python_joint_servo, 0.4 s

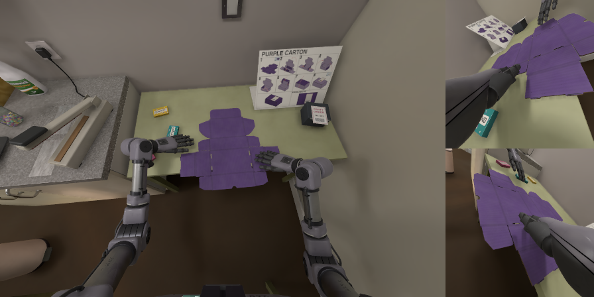R joints -1 16 119 44 -90 -34, 413 -244 803, -7 3 -100, 64 77 -2, 29, tips 56 104 74, 30 143 97, 5 153 102, -20 145 97, -44 120 88. L joints 14 14 96 49 -86 -48, 512 240 790, 0 -10 -99, -56 82 -9, 30, tips 56 -104 74, 30 -143 97, 5 -153 102, -20 -145 98, -44 -120 88. Torso joints 421. Base. Head 0 66. Camera 219 0 1511, 41 0 -91, 0 -100 0
right.servo_j([-0.022, 0.286, 2.072, 0.762, -1.570, -0.596])
right.gripper.move(0.029)
right.move_thumb(0.056, 0.104, 0.074)
right.move_index(0.030, 0.143, 0.097)
right.move_middle(0.005, 0.153, 0.102)
right.move_ring(-0.020, 0.145, 0.097)
right.move_little(-0.044, 0.120, 0.088)
left.servo_j([0.250, 0.237, 1.683, 0.851, -1.497, -0.839])
left.gripper.move(0.030)
left.move_thumb(0.056, -0.104, 0.074)
left.move_index(0.030, -0.143, 0.097)
left.move_middle(0.005, -0.153, 0.102)
left.move_ring(-0.020, -0.145, 0.098)
left.move_little(-0.044, -0.120, 0.088)
torso.move(0.421)
base.move(0.000, 0.000, 0.000)
head.move(-0.001, 1.151)

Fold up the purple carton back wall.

right.servo_j([-0.293, 0.228, 2.298, 0.759, -1.457, -0.584])
right.move_thumb(0.055, 0.104, 0.074)
right.move_middle(0.005, 0.153, 0.103)
right.move_ring(-0.020, 0.144, 0.098)
right.move_little(-0.044, 0.122, 0.085)
left.servo_j([0.407, 0.282, 1.331, 1.079, -1.336, -1.070])
left.gripper.move(0.029)
left.move_thumb(0.055, -0.104, 0.074)
left.move_ring(-0.020, -0.144, 0.098)
left.move_little(-0.044, -0.122, 0.085)
